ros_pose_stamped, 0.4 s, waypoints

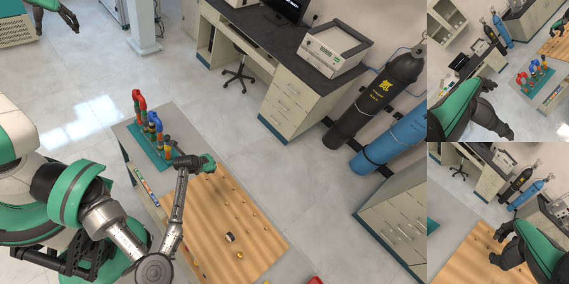R 311 -494 223, 0 -1 -100, 83 -56 1, 30, tips 15 24 124, 24 69 125, 7 69 125, -10 40 66, -22 39 60. L 480 133 565, 0 0 -100, -62 78 0, 96, tips 15 12 123, 21 -106 124, 4 -106 125, -13 -107 122, -28 -104 102. Base. Camera -155 -541 1111, 57 4 -82, 27 -95 15
right_pose: {position: {x: 0.3113, y: -0.4940, z: 0.2234}, orientation: {x: 0.884, y: 0.467, z: -0.002, w: 0.006}}
right_gripper: {position: 0.0297}
right_thumb: {thumb_x: 0.0154, thumb_y: 0.0244, thumb_z: 0.1243}
right_index: {index_x: 0.0241, index_y: 0.0690, index_z: 0.1252}
right_middle: {middle_x: 0.0067, middle_y: 0.0692, middle_z: 0.1251}
right_ring: {ring_x: -0.0103, ring_y: 0.0404, ring_z: 0.0657}
right_little: {little_x: -0.0216, little_y: 0.0387, little_z: 0.0600}
left_pose: {position: {x: 0.4802, y: 0.1327, z: 0.5649}, orientation: {x: 0.329, y: -0.944, z: 0.000, w: 0.000}}
left_gripper: {position: 0.0960}
left_thumb: {thumb_x: 0.0151, thumb_y: 0.0120, thumb_z: 0.1231}
left_index: {index_x: 0.0211, index_y: -0.1057, index_z: 0.1242}
left_middle: {middle_x: 0.0040, middle_y: -0.1062, middle_z: 0.1253}
left_ring: {ring_x: -0.0125, ring_y: -0.1069, ring_z: 0.1215}
left_little: {little_x: -0.0281, little_y: -0.1044, little_z: 0.1022}
base: {forward: 0.0000, left: 0.0000, turn_left: 0.000}

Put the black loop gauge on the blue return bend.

right_pose: {position: {x: 0.2221, y: -0.6037, z: 0.1677}, orientation: {x: 0.890, y: 0.456, z: -0.002, w: 0.004}}
right_gripper: {position: 0.0296}
right_thumb: {thumb_x: 0.0156, thumb_y: 0.0245, thumb_z: 0.1243}
right_middle: {middle_x: 0.0066, middle_y: 0.0693, middle_z: 0.1251}
right_little: {little_x: -0.0213, little_y: 0.0386, little_z: 0.0601}
left_pose: {position: {x: 0.4803, y: 0.1327, z: 0.5651}, orientation: {x: 0.329, y: -0.944, z: 0.000, w: 0.000}}
